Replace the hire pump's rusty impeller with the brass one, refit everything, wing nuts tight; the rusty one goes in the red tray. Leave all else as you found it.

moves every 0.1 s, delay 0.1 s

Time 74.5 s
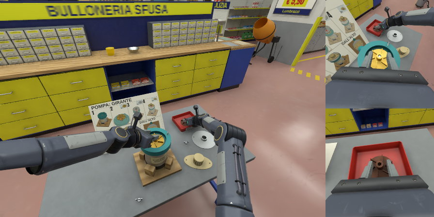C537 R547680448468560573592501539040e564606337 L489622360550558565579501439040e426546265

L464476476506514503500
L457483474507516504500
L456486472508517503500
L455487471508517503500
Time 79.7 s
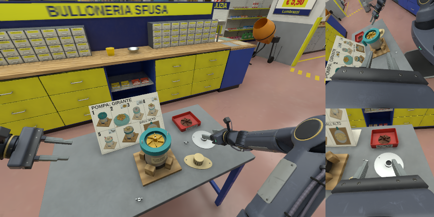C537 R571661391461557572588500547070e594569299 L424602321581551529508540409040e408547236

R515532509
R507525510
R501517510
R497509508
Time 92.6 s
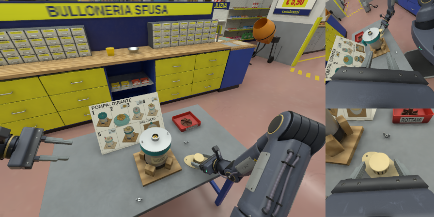C537 R551682366455560566582500557080e585571310 L424602321581551529508540409040e408547236

hold
hold
R500499499500500500460
R500499499500500500460
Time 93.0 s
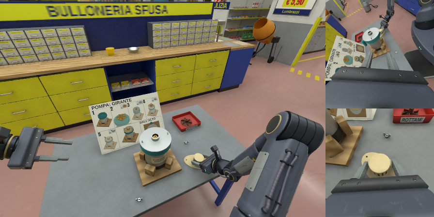C537 R551682366455560566582500557056e585571310 L424602321581551529508540409040e408547236

R500499499500500500460
R500499499500500500490
R500499499500500500490
R500499499500500500490
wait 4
R500490500
R500478500
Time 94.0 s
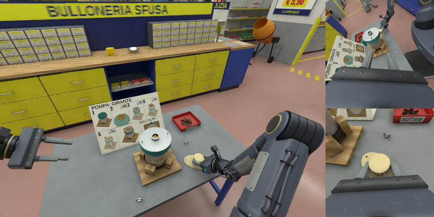C537 R551682366455561565582500557055e585570309 L424602321581551529508540409040e408547236

R500465499
R500457498500499500500
R499450499501496500500
R499448499500493500500
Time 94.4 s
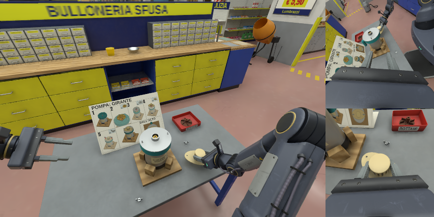C537 R551666366454561565582500557055e581557296 L424602321581551529508540409040e408547236

R499445499500492500500
R499446498500492501500
R497447498500492501500
R494448498500492500500
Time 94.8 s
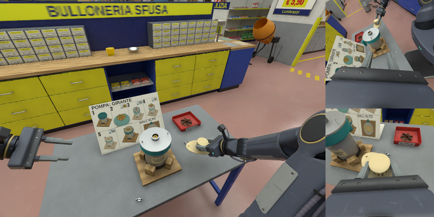C537 R550643366447560559575500567055e575547279 L424602321581551529508540409040e408547236

R486449498500491500500
R477452498500489500500
R466461498500489501500
R457470498500489501500
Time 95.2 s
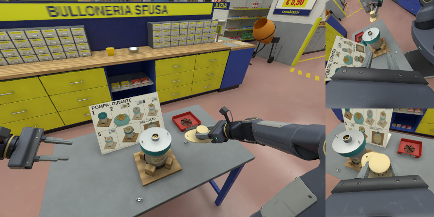C537 R544625365440561552566500575055e573544271 L424602321581551529508540409040e408547236

R451483498500490501500
R447491497500490500500
R447497497501491500500
R448500498501492500500
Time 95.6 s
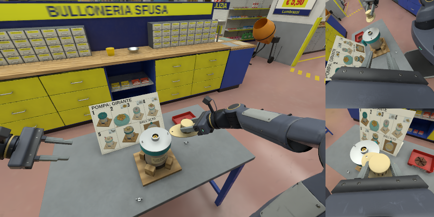C537 R521616365432561541552500585055e572544273 L424602321581551529508540409040e408547236

R449502498500493501500
R451502498500493501500
R459503498500494500500
R467504498500495500500
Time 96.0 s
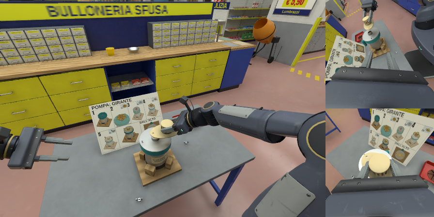C537 R502617365428560534543501590055e570545280 L424602321581551529508540409040e408547236

R478509498500496501500
R488514499
R496514499
R499511499
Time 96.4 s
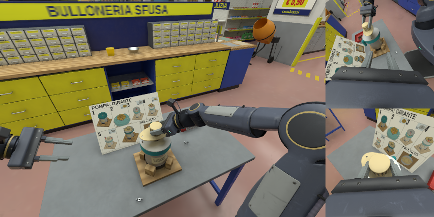C537 R491621364426560530538501592055e568547288 L424602321581551529508540409040e408547236

R501506498
hold
hold
hold
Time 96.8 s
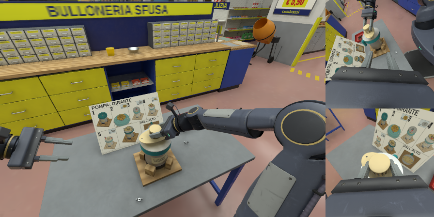C537 R491625364426560530538501592055e568548289 L424602321581551529508540409040e408547236

R500500500
R500502500
R500504500501500499500
R501503499
R501502499500500500500
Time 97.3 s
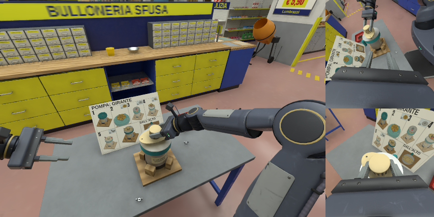C537 R491626365426560530538500592055e568548290 L424602321581551529508540409040e408547236

R501502499
R500503499
R500503499
R501503499
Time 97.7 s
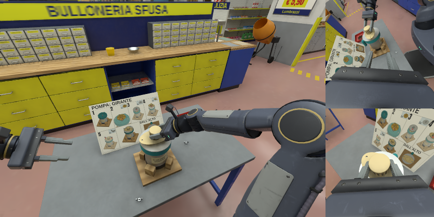C537 R490627365426560530538500592055e568548291 L424602321581551529508540409040e408547236

R501504499e504503504
R501505499
R500505499
R500504499
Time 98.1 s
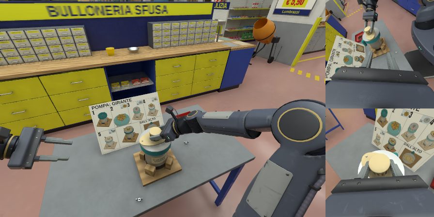C537 R491630365426560530538500592055e569550293 L424602321581551529508540409040e408547236

R501503499
R501503499
R501499499
hold
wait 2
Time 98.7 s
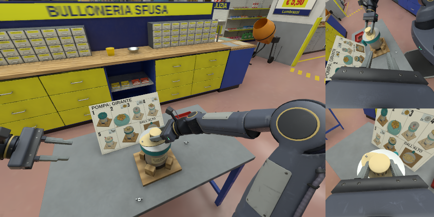C537 R491630365426561530538500592055e569550293 L424602321581551529508540409040e408547236

hold
hold
R500499499500500500518
hold
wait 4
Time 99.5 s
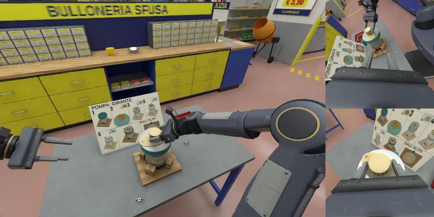C537 R491630365426561530538500592073e569550293 L424602321581551529508540409040e408547236

hold
hold
R503490498
R506479498500500500467
R511469501500499499500
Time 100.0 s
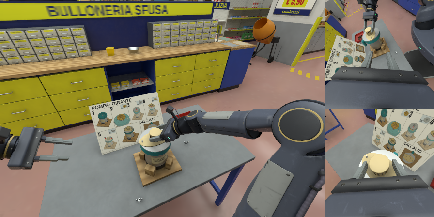C537 R491628364426561530538500592073e569549292 L424602321581551529508540409040e408547236

R518466507499498497500
R529478517498496492500
R538493528497494488500
R543502534497493487500
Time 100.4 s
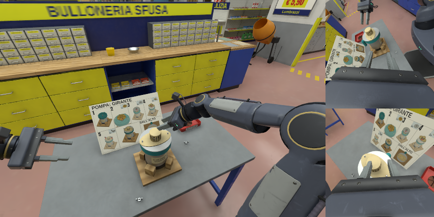C537 R503617372432569525533499594040e568547289 L424602321581551530508540409040e408547236

R543503535497493487500
R543504534496492486500
R542508533496492485500
R539515530496492485500
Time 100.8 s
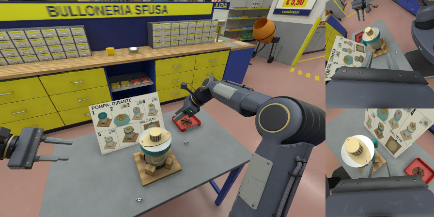C537 R522619386446583513521499598040e565554303 L424602321581551530508540409040e408547236

R535522526497491484500
R529531521498491484500
R523539516500492484500
R516547510501492484500
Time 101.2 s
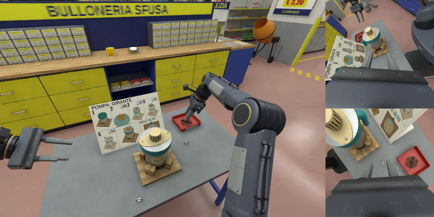C537 R534630395463593504510500600040e561562314 L424602321581551530508540409040e408547236

R511552506501492485500
R506555502500492485500
R504553499500493486500
R503550498500493486500
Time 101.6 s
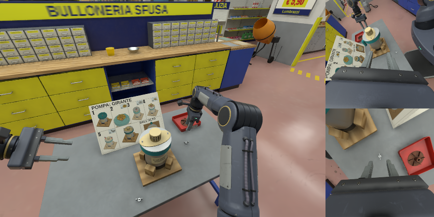C537 R539656398487599500496499600040e554571324 L424602321581551529508540409040e408547236

R503544499501493487500
R502537499501496492500
R501530499500499497500e498514509
R501522499
